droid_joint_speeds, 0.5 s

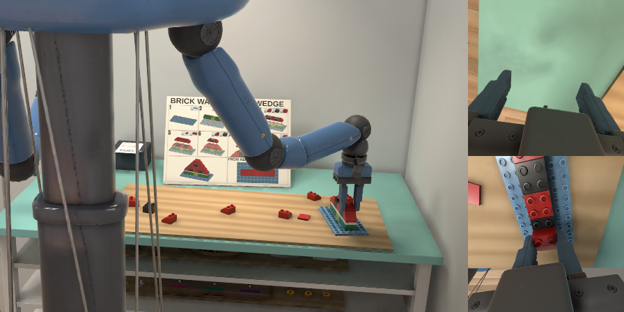R joints 56 28 71 0 -99 -61, 369 -649 79, 0 0 -100, 8 -100 0, 30. L joints -3 14 99 0 -113 3, 507 196 112, 0 0 -100, 0 -100 0, 94. Torso joints 725. Base. Camera -1308 -228 767, 95 -5 -31, -4 -100 4

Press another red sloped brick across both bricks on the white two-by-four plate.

[0.00, -0.01, 0.07, 0.00, -0.06, 0.00, 1.00, 0.01, 0.00, 0.01, 0.00, 0.00, -0.01, 0.00, 0.000, 0.000, 0.000, 0.000]
